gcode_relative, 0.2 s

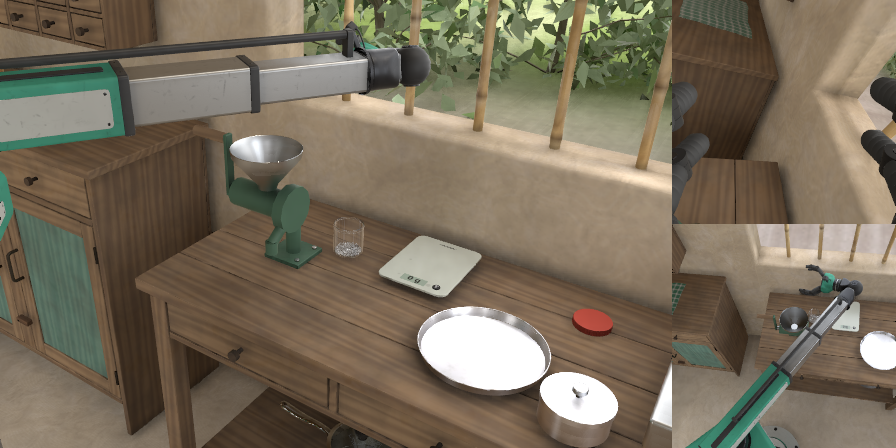R 456 -709 1236, 85 48 -20, 52 -76 39, 103, tips 18 -60 147, 18 60 146, -18 60 146, -18 -60 147. Camera -946 -439 1629, 86 -18 -48, -20 -98 2

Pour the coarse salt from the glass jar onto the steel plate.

G91 G1 X-32.1 Y-35.8 Z16.0 A11.0 B2.0 C-5.9 S103.1
